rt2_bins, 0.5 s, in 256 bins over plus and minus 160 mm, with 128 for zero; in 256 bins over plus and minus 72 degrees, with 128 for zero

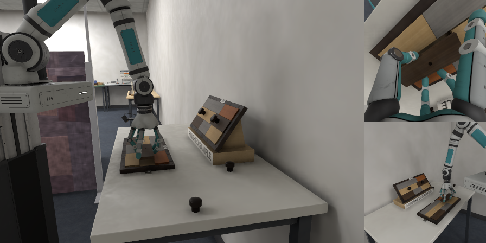R 403 168 55, 0 0 -100, 93 37 0, 59, tips 0 -37 147, 109 -35 133, 22 31 147, -22 30 146, -106 -35 135. Base. Camera 723 -730 364, -18 96 -21, 98 18 -2

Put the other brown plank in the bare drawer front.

0 128 128 121 128 128 128 166 128 128 128 128 128 128 128 128 128 128 128 128 128 128 128 128 128 128
